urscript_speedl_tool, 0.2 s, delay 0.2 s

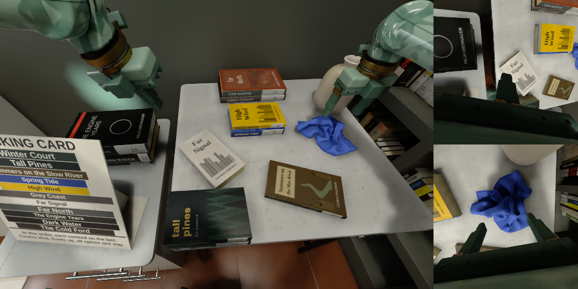R 360 339 392, 0 100 2, 100 0 7, 82. L -135 253 317, 24 94 25, 96 -20 -18, 0. Base. Head 9 52. Camera 1193, 0 78 62, 100 0 0

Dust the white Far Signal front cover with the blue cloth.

speedl(in_tool([-0.001, 0.000, -0.001, 0.00, 0.00, 0.00]), a=5) # right
rq_move(72) # right
speedl(in_tool([0.000, 0.000, 0.000, 0.00, 0.00, 0.00]), a=5) # left
rq_move(255) # left
set_base([0.000, 0.000, 0.00])
set_head([0.00, 0.00])
